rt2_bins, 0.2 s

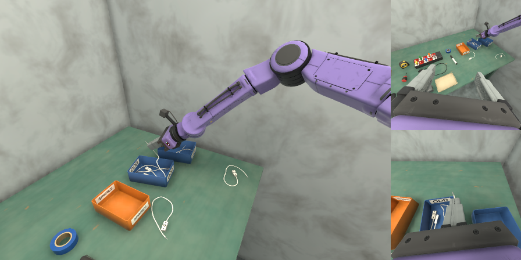R 570 -692 104, 74 -36 -57, -39 -92 7, 0. L 487 4 403, 40 -75 -52, -91 -36 -19, 94. Camera 516 -59 540, -16 -85 -51, -98 18 0

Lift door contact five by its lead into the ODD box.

0 154 131 123 135 135 127 255 128 128 128 128 128 128 0
